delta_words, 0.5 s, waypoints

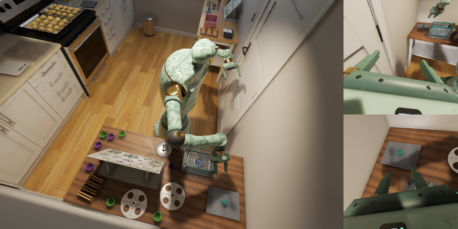R 380 993 260, 18 72 -67, -97 1 -25, 55. L 585 904 1021, 21 34 -92, -96 27 -12, 110. Base. Camera 1164, 6 83 56, 100 -7 0

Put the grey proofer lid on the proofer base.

R right 9 down 38 near 94 tipnear 2 ccw 35 tipright 1 L right 0 B500500500
